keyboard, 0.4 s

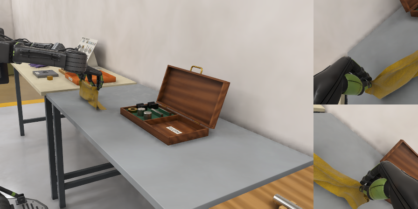R -315 401 1580, 13 99 8, 84 -15 52, 0, tips 17 42 124, 22 55 127, 4 51 124, -13 47 121, -27 49 109. L -441 401 1781, 13 99 7, -85 15 -51, 0, tips 16 -41 125, 22 -53 127, 5 -50 126, -13 -47 122, -28 -49 109. Base. Camera 522, 1 29 96, 100 -4 0

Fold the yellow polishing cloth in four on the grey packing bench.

R> a37 f39 s22 i6 l9 L> a37 f40 s22 i6 l9
